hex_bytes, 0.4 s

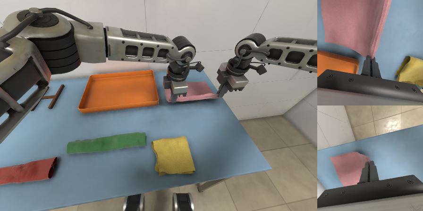R 268 364 388, -1 100 9, 15 9 -98, 2. L 62 363 357, -1 100 9, 15 9 -98, 2. Base. Head 0 49. Camera 442, 0 75 66, 100 0 0

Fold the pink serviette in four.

787ABA76287E8097FFF85783AB275F886807811F8C800800800800800
